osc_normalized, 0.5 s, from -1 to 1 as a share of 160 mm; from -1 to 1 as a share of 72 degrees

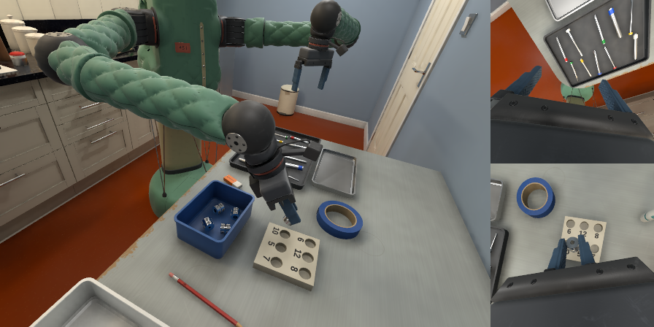R 1072 -88 115, 28 45 -85, 88 -47 4, 23. L 691 244 237, 0 0 -100, 0 -100 0, 110. Camera 1315 -370 463, -70 44 -56, 47 88 10

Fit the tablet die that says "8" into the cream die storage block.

[0.387, -0.044, -0.207, 0.235, -0.143, -0.234, 1.00, 0.000, 0.001, 0.000, 0.000, 0.000, 0.000, -1.00]
